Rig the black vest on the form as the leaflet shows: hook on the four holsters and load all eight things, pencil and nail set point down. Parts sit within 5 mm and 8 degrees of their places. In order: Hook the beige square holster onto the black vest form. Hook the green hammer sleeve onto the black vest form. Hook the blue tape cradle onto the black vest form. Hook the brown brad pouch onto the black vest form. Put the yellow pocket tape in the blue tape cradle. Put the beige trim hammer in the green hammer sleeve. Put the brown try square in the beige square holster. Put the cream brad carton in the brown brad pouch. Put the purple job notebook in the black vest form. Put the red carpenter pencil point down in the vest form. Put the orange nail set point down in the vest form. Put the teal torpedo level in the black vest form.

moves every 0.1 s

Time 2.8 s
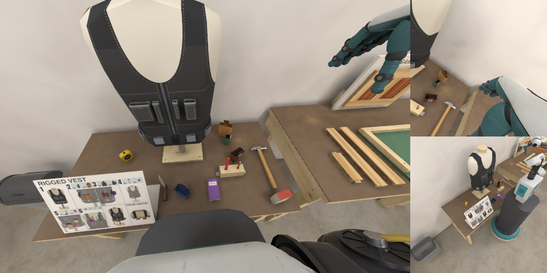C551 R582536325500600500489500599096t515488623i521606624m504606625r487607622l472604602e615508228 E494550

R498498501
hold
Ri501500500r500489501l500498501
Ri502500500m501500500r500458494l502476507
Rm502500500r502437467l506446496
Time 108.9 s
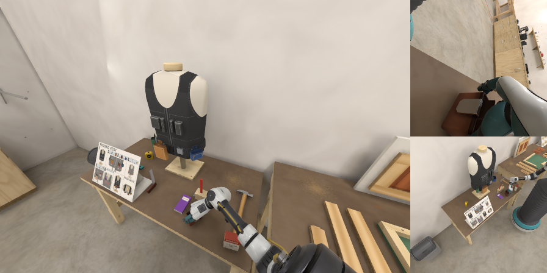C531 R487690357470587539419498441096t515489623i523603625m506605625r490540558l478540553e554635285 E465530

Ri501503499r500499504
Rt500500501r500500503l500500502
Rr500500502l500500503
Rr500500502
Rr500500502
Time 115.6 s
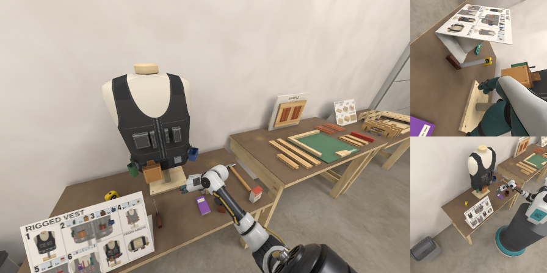C531 R485656372489587548402499479096t515489623i524605624m506606625r490540566l479539560e553633292 E465530

B537556450
B536554451
B535553452
B533550454
B530547458
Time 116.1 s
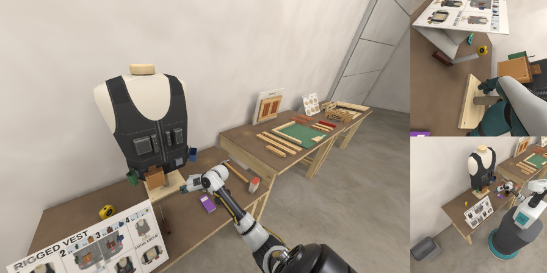C531 R485656372489587548402499479096t515489623i524605624m506606625r490540566l479539560e553633292 E465530

B528545461
B527542463
B525538465
B522535468
B520532472
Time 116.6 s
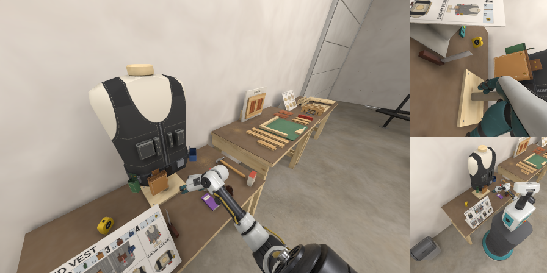C531 R485656372489587548402499479096t515489623i524605624m506606625r490540566l479539560e554633291 E465530

B518528475
B515524479
B513521482
B510516486
B507512489
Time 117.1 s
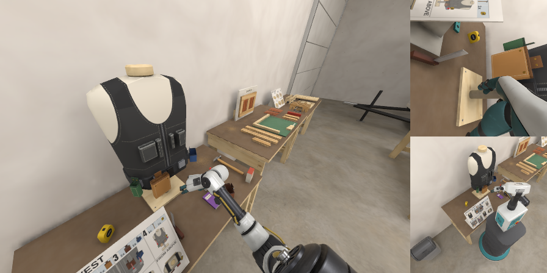C531 R485656372489587548402499479096t515489623i524605624m506606625r490540566l479539560e554633291 E465530

B504508493
hold
hold
hold
hold
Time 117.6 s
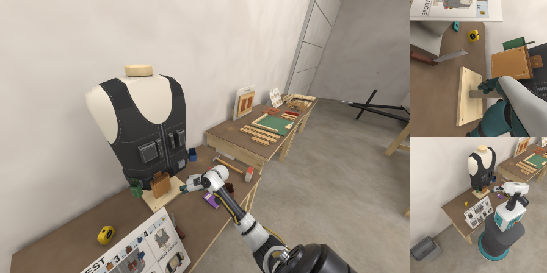C531 R485656372489587548402499479096t515489623i524605624m506606625r490540566l479539560e553633291 E465530

hold
R501500501500504500500t500499500m500501500
R505502504500508499500
R509504506501512499500
R511505507501515499500
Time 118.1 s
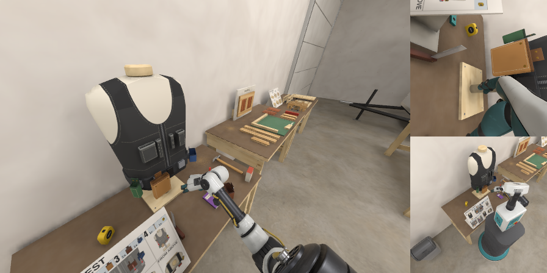C531 R487657374494587549401500489096t515488623i524605624m506606625r490540566l479539560e552633290 E465530

R512506508501517499500
R513506509502518499500
R513506509503518498500
R513506509503518498500
R513507508503518498500
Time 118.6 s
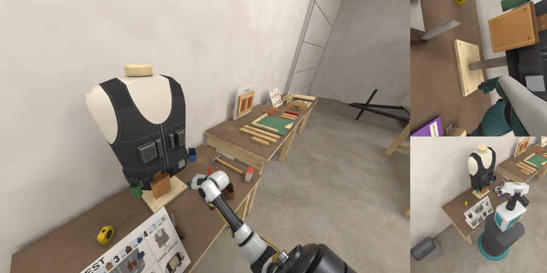C531 R495661379512585551402501521096t515488623i524605624m506606625r490540566l479539560e549636284 E465530

R514507508503518498500
R514507509503519498500
R514507510503519497500
R514507509504518497500
R514507509504518497500
